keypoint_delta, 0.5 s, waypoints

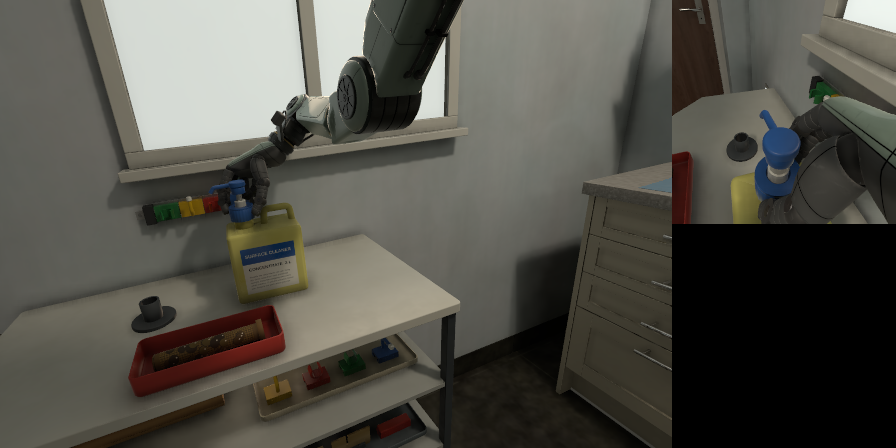R -232 202 735, -15 87 -47, -95 0 30, 50, tips 21 19 149, 31 89 150, 9 88 149, -13 51 67. Camera 414, -3 33 94, 100 8 0

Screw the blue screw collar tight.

R492487471527524549506524558t499497500i499507500m500508500r500497512
